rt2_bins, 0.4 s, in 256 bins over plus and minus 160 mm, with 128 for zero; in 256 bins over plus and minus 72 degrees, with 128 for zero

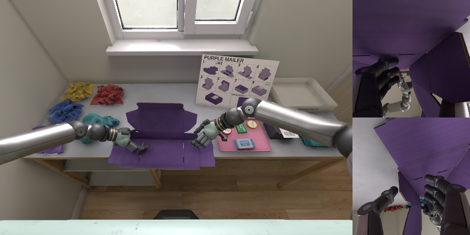R 515 -98 814, 2 64 -77, -97 21 15, 55, tips 0 -37 144, 23 36 146, 0 35 146, -23 35 146. L 509 161 799, 14 -82 -56, 99 8 14, 53, tips 0 38 145, 23 -34 144, 0 -33 146, -23 -33 146. Base. Head 0 52. Camera 126 -1 1480, 62 0 -79, 0 -100 0

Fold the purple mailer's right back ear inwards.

0 100 140 114 129 128 125 118 128 123 128 128 132 128 128 133 128 128 133 128 128 128 128 128 128 128 148 128 128 128 128 128 128 128 128 128 128 128 128 128 128 128 128 128
